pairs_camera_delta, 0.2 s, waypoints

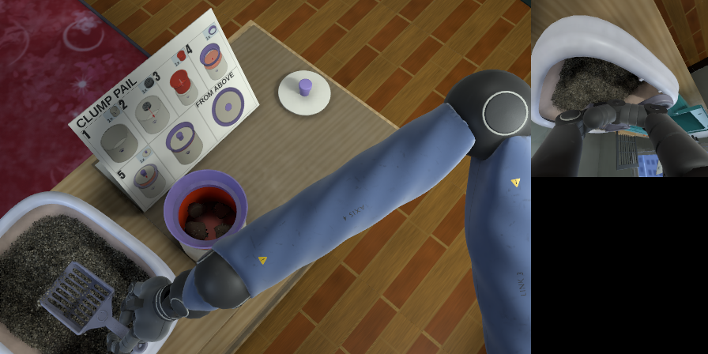R -274 278 960, -62 36 70, -1 88 -47, 0, tips 0 -2 164, 15 -26 119, -15 32 179. Base. Camera 1173, 0 -40 -92

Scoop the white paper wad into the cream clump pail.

position x=-25 y=+34 z=-15 rotation rx=-1.1 ry=+1.6 rz=-1.2 thumb thumb_x=+0 thumb_y=+5 thumb_z=-2 index index_x=+0 index_y=+0 index_z=-1 middle middle_x=+0 middle_y=-15 middle_z=-4 | base forward=+0 left=-1 turn_left=+0.1
